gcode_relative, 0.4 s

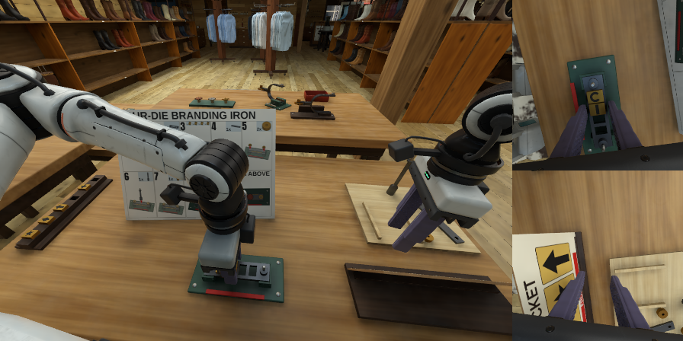R 449 -189 98, 0 0 -100, 100 -5 0, 45. L 304 126 42, -1 1 -100, 98 21 -1, 38. Base. Head 18 39. Camera 151 26 443, 74 24 -63, 31 -95 0

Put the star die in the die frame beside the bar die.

T2 G91 G1 X5.9 Y0.8 Z27.0
